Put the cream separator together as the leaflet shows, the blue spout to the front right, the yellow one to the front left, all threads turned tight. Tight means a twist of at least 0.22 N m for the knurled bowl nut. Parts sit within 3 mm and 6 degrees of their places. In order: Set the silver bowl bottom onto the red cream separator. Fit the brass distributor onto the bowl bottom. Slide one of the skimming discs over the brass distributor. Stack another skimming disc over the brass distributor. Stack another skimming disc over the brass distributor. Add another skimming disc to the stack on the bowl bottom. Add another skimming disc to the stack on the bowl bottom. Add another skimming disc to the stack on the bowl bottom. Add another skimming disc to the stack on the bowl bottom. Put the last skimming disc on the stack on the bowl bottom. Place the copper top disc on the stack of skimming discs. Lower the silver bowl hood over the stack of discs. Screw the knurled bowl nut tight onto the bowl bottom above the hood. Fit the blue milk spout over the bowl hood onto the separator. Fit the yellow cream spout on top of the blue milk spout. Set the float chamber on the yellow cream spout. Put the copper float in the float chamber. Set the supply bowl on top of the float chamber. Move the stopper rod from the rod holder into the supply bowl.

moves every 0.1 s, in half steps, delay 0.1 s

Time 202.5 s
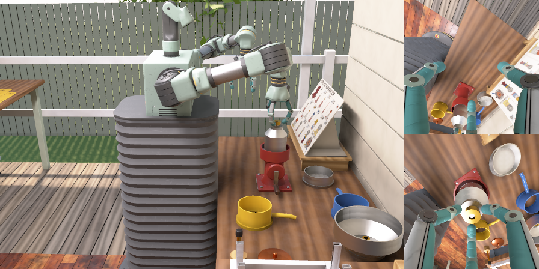C521 R571643654500600500562500421043t500471647i525515646m475515646e553565588 L547628737500600500554500584108t500562647i554469647m446469647e512590794

R497496497500358500500
R497496497500358500500
R497496497500358500500
R499498497500358500500
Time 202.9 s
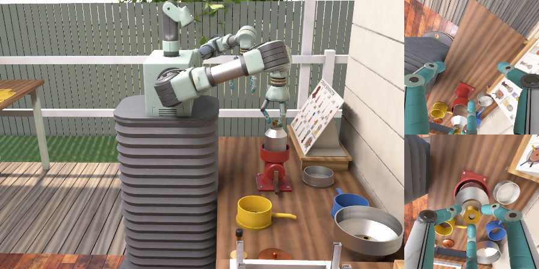C521 R571643654500600500600500493043t500471647i525515646m475515646e552564588 L547628737500600500554500584108t500562647i554469647m446469647e512590794

R499498497500358500500
R499498497500384500500
R496498498500428500500
hold
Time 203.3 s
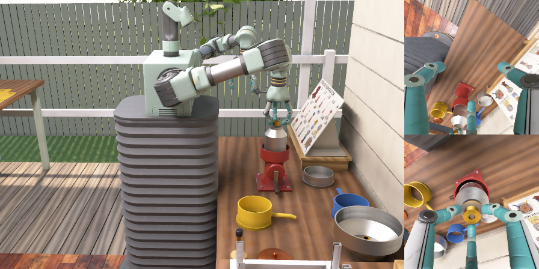C521 R571643654500600500577500563043t500471647i525515646m475515646e552563589 L547628737500600500554500584108t500562647i554469647m446469647e512590794

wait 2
R499496497
hold
Rt500504500i497498500m503498500
Rt500505500
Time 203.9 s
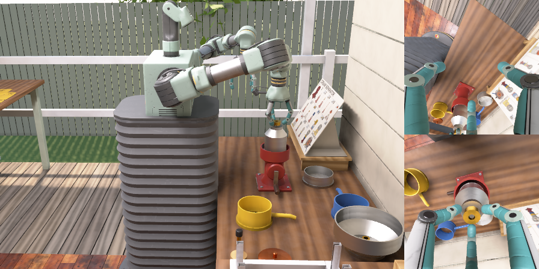C521 R571643654500600500572500569043t500471647i525515646m475515646e552563589 L547628737500600500554500584108t500562647i554469647m446469647e512590794

Rt500505500i496498500m503498500
Rt500505500i496498500m503498500
Rt500505500i496498500m503498500
Rt500505500i496498500m503498500
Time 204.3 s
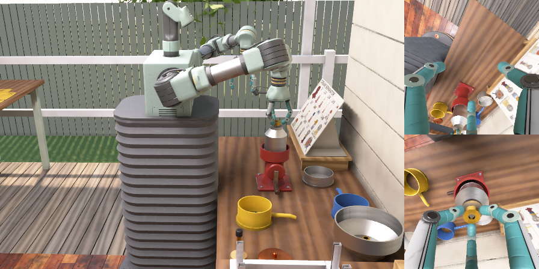C521 R571642654500600500572500569033t500477647i521513646m478513646e552563589 L547628737500600500554500584108t500562647i554469647m446469647e512590794

Rt500500499i501500500m504498500
Rt500499500i501500500m501499501
Rt500507497i493495497m506496497
Rt500512496i486492494m511493494
R496498498500506500500t500509497i490494496m508496496
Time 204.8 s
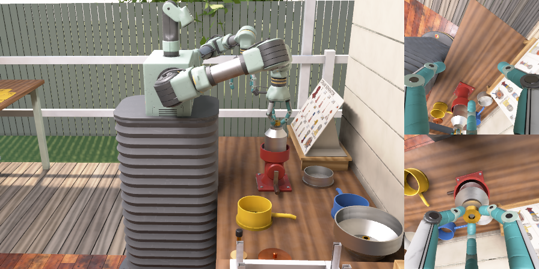C521 R571643654500600500572500569028t500479646i520512646m481511646e552563589 L547628737500600500554500584108t500562647i554469647m446469647e512590794

R496498498500542500500t500509497i489494496m509495496
R496498498500586500500t500510496i488493495m511493495
R498498499500618500500t500511496i487492494m512492494
R498498499500632500500
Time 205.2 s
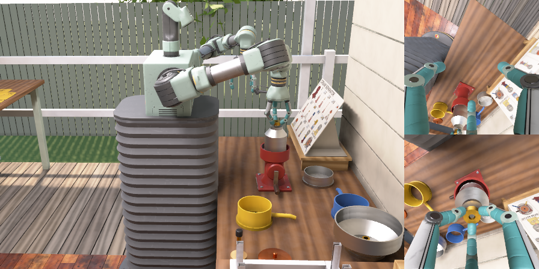C521 R571643654500600500593500537028t500479646i520512646m481512646e552563589 L547628737500600500554500584108t500562647i554469647m446469647e512590794

R499498497500634500500
R497498497501636498500t500511495m511492494
R499498497501634498500
R499498497500634500500
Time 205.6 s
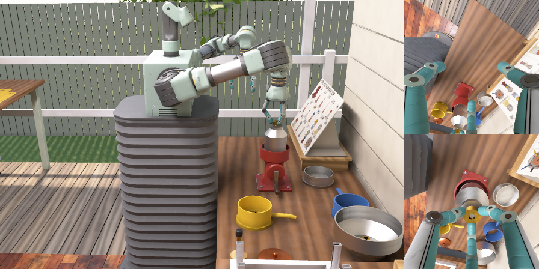C521 R571643654500600500592500460027t500479646i520511646m482511646e552565588 L547628737500600500554500584108t500562647i554469647m446469647e512590794

R499498497500636500500
R499498497500636500500
R497498497501636498500
R497498497501634498500
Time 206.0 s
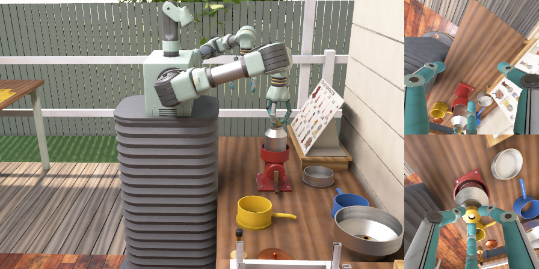C521 R571643654500600500536500407027t500479646i520511646m482511646e553566588 L547628737500600500554500584108t500562647i554469647m446469647e512590794

R497498497500634500500
R497498497500636500500t500513494i484492492m512491493
R497498497500636500500t500511495i486493494m510492495
R497498497500636500500
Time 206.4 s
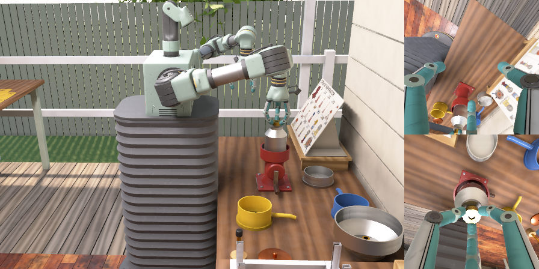C521 R571643654500600500459500409027t500479646i519511646m481511646e553568587 L547628737500600500554500584108t500562647i554469647m446469647e512590794

R496498498500634500500t500513495i485492493m512492494
R497498497500634500500t500512495i487493494m511493495
R497498497500636500500
R496498498500636500500
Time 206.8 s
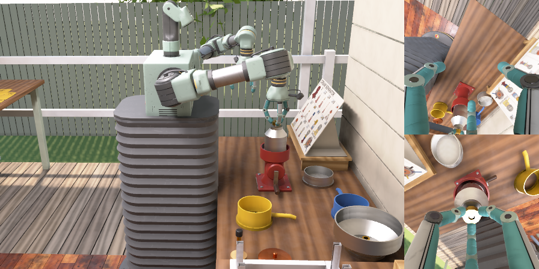C521 R571643654500600500407500464027t500479646i519512646m481511646e554571586 L547628737500600500554500584108t500562647i554469647m446469647e512590794

R496498498500636500500t500513495i485492493m513492494
R496498498500634500500t500512495i487493494m511493495
R497498497501634498500
R497498497501634498500
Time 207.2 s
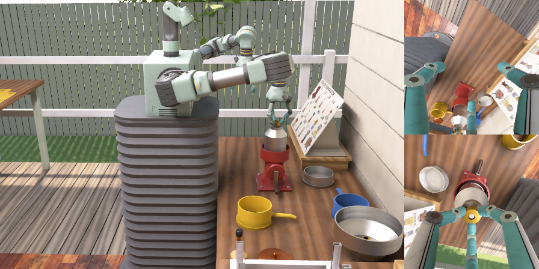C521 R571643654500600500409500541027t500479646i519512646m481511646e555574586 L548628737500600500554500584108t500562647i554469647m446469647e512590794

R496498498500636500500
R496498498502636501500
R496498498502636501500
R496498498501634498500
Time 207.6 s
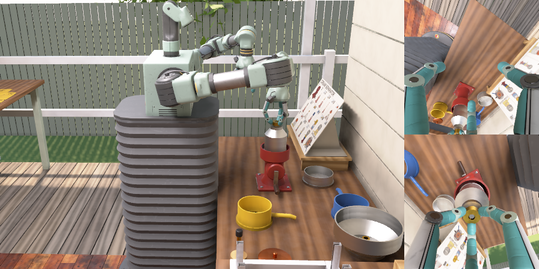C521 R571643654500600500466500594027t500479646i519512646m481511646e555577585 L547628737500600500554500584108t500562647i554469647m446469647e512590794

R496498498500634500500
R496498498500628500500
R498498499500592500500
hold
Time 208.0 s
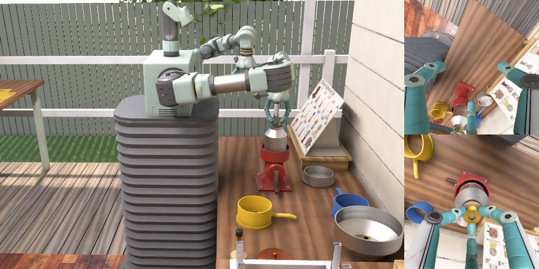C521 R571643654500600500537500593027t500480646i519512646m481511646e556581585 L547628737500600500554500584108t500562647i554469647m446469647e512590794

R498498499500516500500
Ri488491494
hold
hold
hold
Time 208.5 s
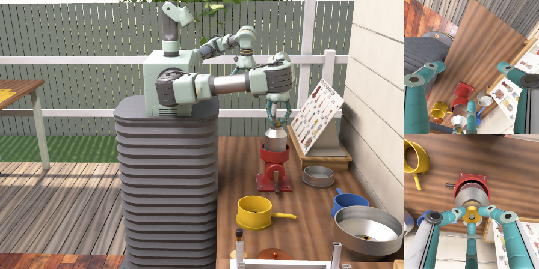C521 R571643654500600500543500590027t500479646i519512646m481511646e556582585 L547628737500600500554500584108t500562647i554469647m446469647e512590794

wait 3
R498498499500498500500t500506498i494496498m506496498
R498498499500496500500t500501500i499500500m501500500
R498498499500488500500t500498500i501501500m499501500
R498498499501472498500t500497500i502501500m498502500
R498498499500436500500t500497499i503502499m497502499
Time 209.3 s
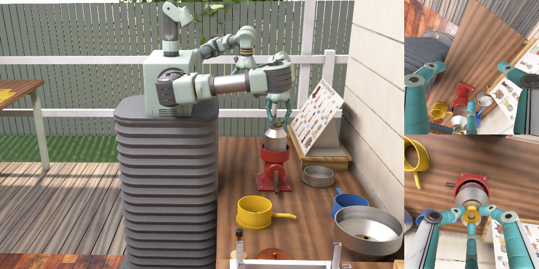C521 R571643654500600500537500593031t500477647i520513647m480512647e556581585 L547628737500600500554500584108t500562647i554469647m446469647e512590794

R497498497500400500500t500494500i506503500m495503500
R497498497500372500500t500494499i504502500
R497498497500362500500t500495500
R497498497500360500500t500498500i501500500
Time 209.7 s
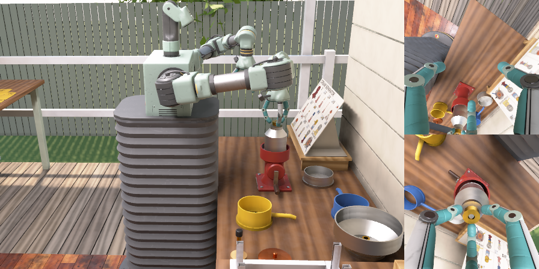C521 R571643654500600500473500596042t500470646i525515646m475515646e555578585 L547628737500600500554500584108t500562647i554469647m446469647e512590794

R498496499500358500500
R498498499500358500500t500501500
R498498499500358500500
R497498497500360500500
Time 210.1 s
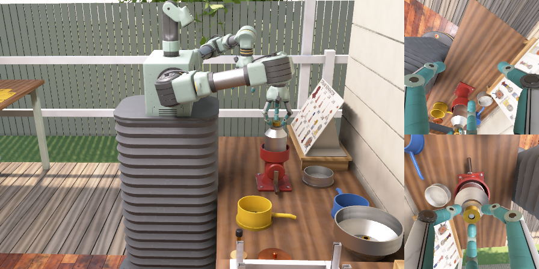C521 R571643654500600500411500545043t500470647i525515646m475515646e555574586 L547628737500600500554500584108t500562647i554469647m446469647e512590794

R497496497500360500500
R497496497500358500500
R498496499500358500500
R498498499500358500500
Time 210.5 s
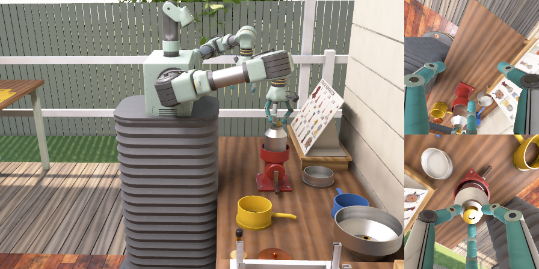C521 R571643654500600500406500465043t500471646i525515646m475515646e554571587 L547628737500600500554500584108t500562647i554469647m446469647e512590794

R499498497500358500500
R497498497500358500500
R497498497500358500500
R496498498500358500500
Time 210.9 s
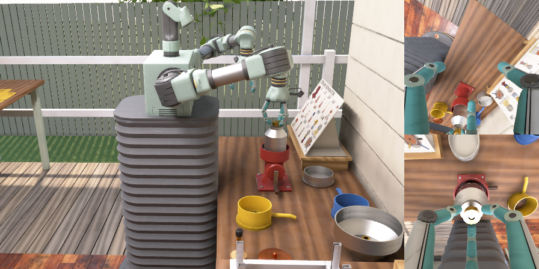C521 R571643654500600500463500407043t500471646i525515646m475515646e553568587 L547628737500600500554500584108t500562647i554469647m446469647e512590794

R496496498500358500500
R496498498500358500500
R498498499500360500500
R498498499500360500500
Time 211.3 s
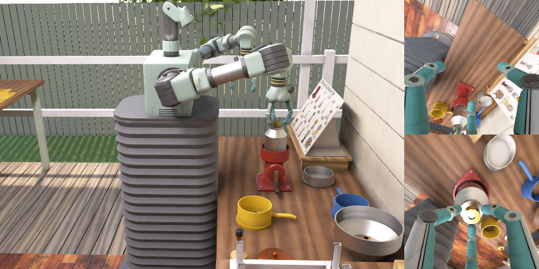C521 R571643654500600500543500410043t500471646i525515646m475515646e553566588 L547628737500600500554500584108t500562647i554469647m446469647e512590794

R499498497500360500500
R497498497500358500500
R497498497500358500500
R496496498500358500500
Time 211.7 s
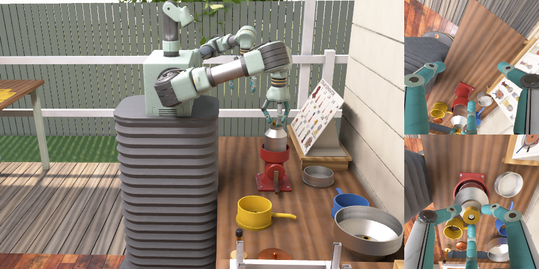C521 R571643654500600500596500471043t500471646i525515646m475515646e552564589 L547628737500600500554500584108t500562647i554469647m446469647e512590794

R498496499500358500500
R498498499500358500500
R499498497500366500500
R497498497500404500500
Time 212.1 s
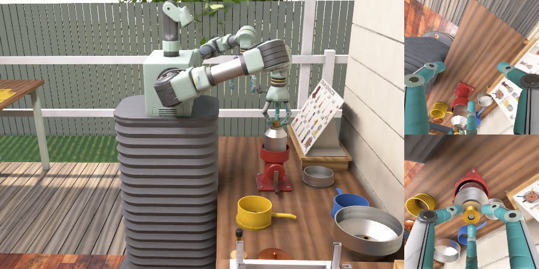C521 R571643654500600500587500550043t500471646i525515646m475515646e552563589 L547628737500600500554500584108t500562647i554469647m446469647e512590794

hold
hold
hold
R498498499500500500500
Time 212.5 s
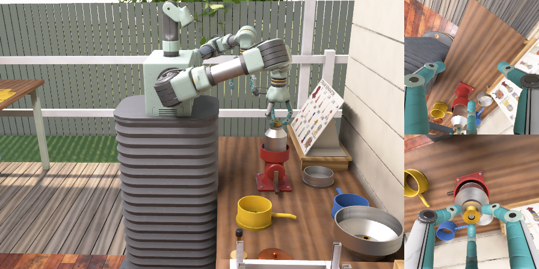C521 R571643654500600500573500568043t500471646i525515646m475515646e552563589 L547628737500600500554500584108t500562647i554469647m446469647e512590794

hold
hold
Rt500505500i496498500m504497500
R497496497
Rt500505500i496498500
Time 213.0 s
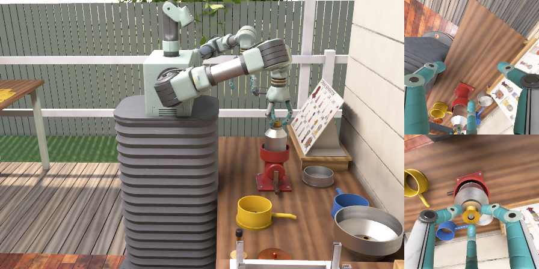C521 R571643654500600500573500568037t500474646i523514646m477513646e552563589 L547628737500600500554500584108t500562647i554469647m446469647e512590794

Rt500505500i496497500m504498500
Rt500505500i496497500m504498500
Rt500499500i496497500m504498500
Rt500499500i499499500m500500499
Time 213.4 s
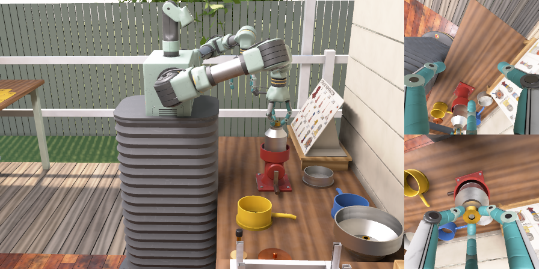C521 R571643654500600500573500568031t500476647i520511647m480511647e552563589 L547628737500600500554500584108t500562647i554469647m446469647e512590794

Rt500507497i493496497m507496497
Rt500513495i487493493m514492493
Rt500513495i487493493
R498498499500524500500
R498498499500564500500
R498498499500604500500i487493494
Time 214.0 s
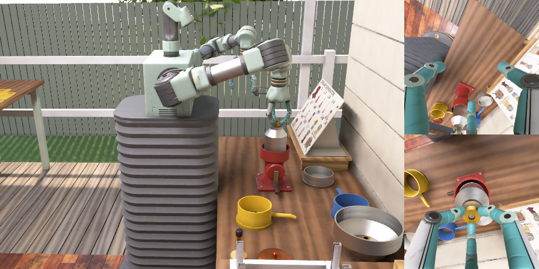C521 R571643654500600500578500563027t500478646i519511646m481511646e552563589 L547628737500600500554500584108t500562647i554469647m446469647e512590794

R498498499501626498500
R498498499501634498500
R496498498501634498500
R498498499500634500500
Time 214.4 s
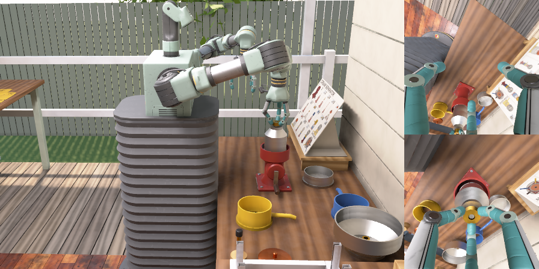C521 R571643654500600500600500497027t500478646i518510646m481511646e552564589 L547628737500600500554500584108t500562647i554469647m446469647e512590794

R499498497502634501500
R499498497502636501500
R497498497501636498500
R496498498501634498500
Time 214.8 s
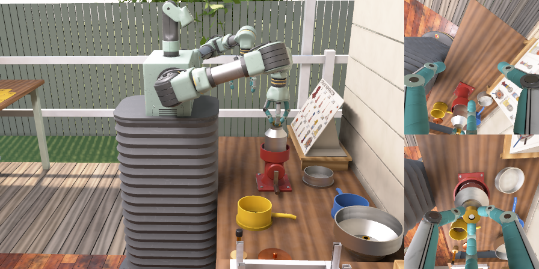C521 R571643654500600500568500427027t500478646i518511646m481511646e553566588 L547628737500600500554500584108t500562647i554469647m446469647e512590794

R498498499500634500500
R498498499500634500500
R499498497500636500500
R497498497500634500500
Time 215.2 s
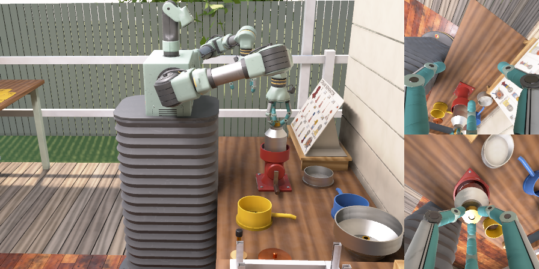C521 R571643654500600500497500400027t500478646i519511646m481511646e553568588 L547628737500600500554500584108t500562647i554469647m446469647e512590794

R497498497501634498500
R497498497500634500500
R496498498500636500500
R497498497500636500500
